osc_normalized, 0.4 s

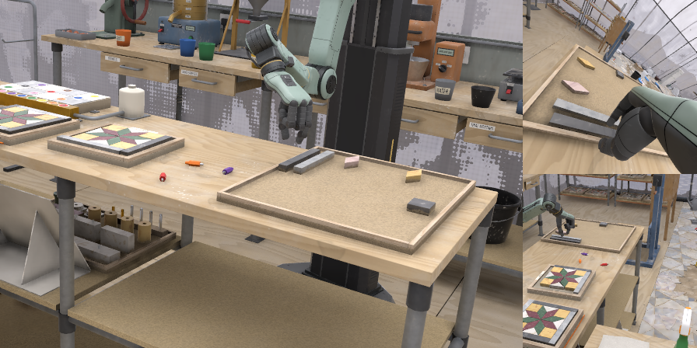R 477 185 86, 1 3 -100, 11 99 3, 16, tips 19 32 149, 20 81 150, 8 52 90, -13 49 80. Base. Camera 1836 1290 535, -71 -63 -31, -68 73 8

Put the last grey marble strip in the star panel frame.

[-0.171, 0.252, -0.060, -0.005, 0.006, 0.389, 0.72, 0.000, 0.000, 0.000, 0.000, 0.000, 0.000, 0.000, 0.000, 0.000, 0.000, 0.000, 0.000, 0.000, 0.000, 0.000]
